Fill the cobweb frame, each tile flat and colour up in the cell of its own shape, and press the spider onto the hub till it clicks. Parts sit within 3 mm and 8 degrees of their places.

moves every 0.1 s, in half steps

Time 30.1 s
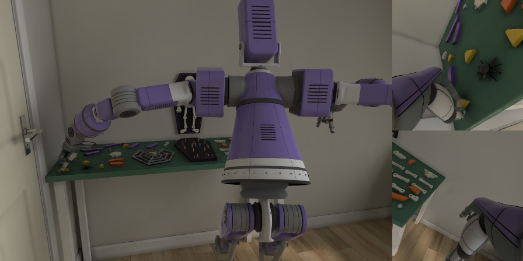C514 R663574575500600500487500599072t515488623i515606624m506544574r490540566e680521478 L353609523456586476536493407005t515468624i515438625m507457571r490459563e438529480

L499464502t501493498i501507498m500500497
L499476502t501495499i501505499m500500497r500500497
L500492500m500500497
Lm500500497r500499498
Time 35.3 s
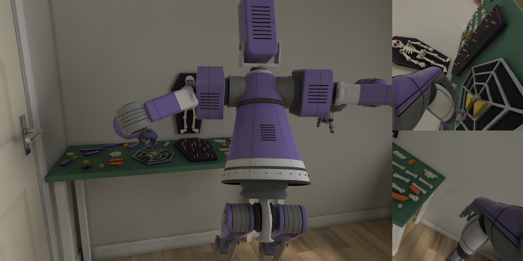C514 R663574575500600500487500599072t515488623i515606624m506544574r490540566e680521478 L440600571481585549430523433012t515472625i515434626m507457574r490460566e447540466

L459494488493482497500t500502500
L427494478487470494500
L400498473484458493500
L385498468482452492500
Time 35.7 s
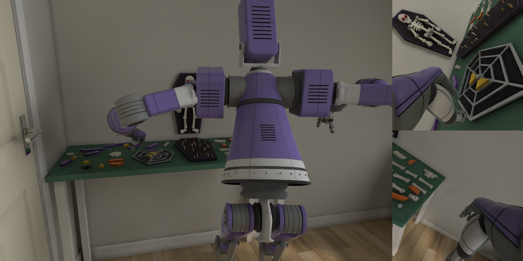C514 R663574575500600500487500599072t515488623i515606624m506544574r490540566e680521478 L423600565474590535450518415014t515474625i515433626m507457574r490460566e446534465

L379498467481450489500
L375498465482448487500
L375500465485448484500
L375500465486448483500
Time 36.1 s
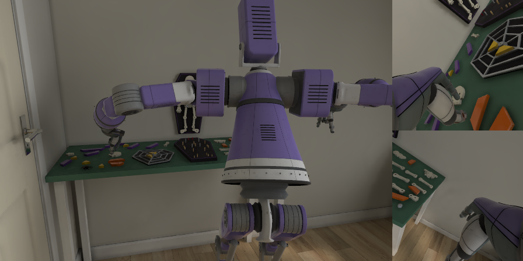C514 R663574575500600500487500599072t515488623i515606624m506544574r490540566e680521478 L396600557476596514487511401014t515474625i515433626m507457574r490460566e442526471

L373500465486448483500
L375502465489448482500
L388506467492452483500
L399512470494458484500
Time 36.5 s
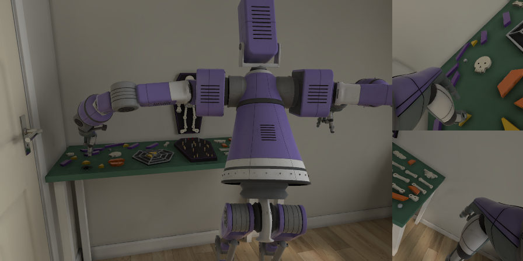C514 R663574575500600500487500599072t515488623i515606624m506544574r490540566e680521478 L372600549487599500523503403014t515474625i515433626m507457574r490460566e436525483

L428514479496470489500
L461510489498484495500
L486506496
hold
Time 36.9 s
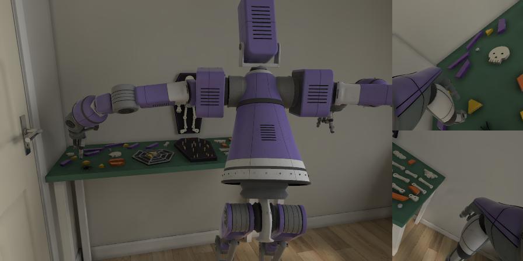C514 R663574575500600500487500599072t515488623i515606624m506544574r490540566e680521478 L364602546492600498534500406014t515474625i515433626m507457574r490460566e434528491

L500502500
hold
hold
L507506503
L516512507498498499500
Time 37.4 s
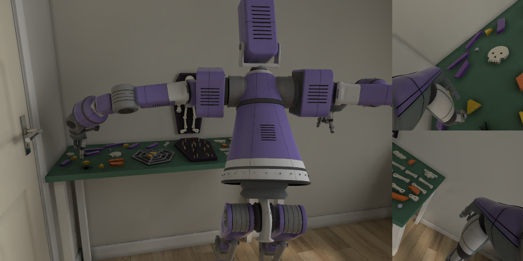C514 R663574575500600500487500599072t515488623i515606624m506544574r490540566e680521478 L365603547492600497534500406014t515474625i515433626m507457574r490460566e434528491

L520520509
L516526507
L510528502
L504526502t500498500i500502500
